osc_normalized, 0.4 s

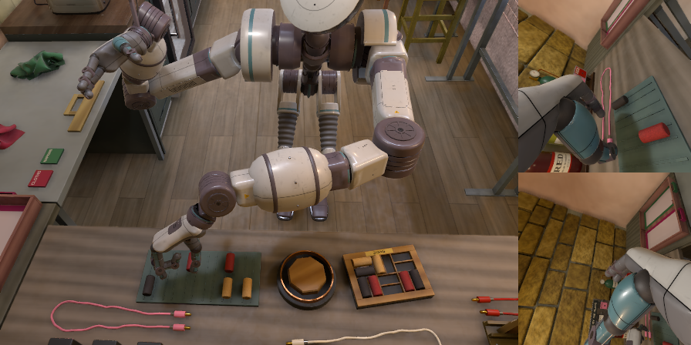R 527 -486 455, 92 37 15, 40 -86 -32, 119, tips 21 -14 152, 30 130 154, 6 130 155. L 843 -329 95, 38 3 -92, -31 95 -10, 35, tips 21 -20 153, 21 -96 155, 9 -54 92. Base. Camera 1211 -49 981, -61 -9 -78, -10 99 -4

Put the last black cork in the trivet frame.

[0.000, 0.000, 0.000, 0.000, 0.000, 0.000, -1.00, 0.000, 0.000, 0.000, 0.000, 0.000, 0.000, 0.000, 0.000, 0.000, 0.065, -0.409, -0.052, 0.131, -0.092, -0.298, 0.41, 0.000, 0.000, 0.000, 0.000, 0.000, 0.000, 0.000, 0.000, 0.000, 0.000, 0.000, 0.000]
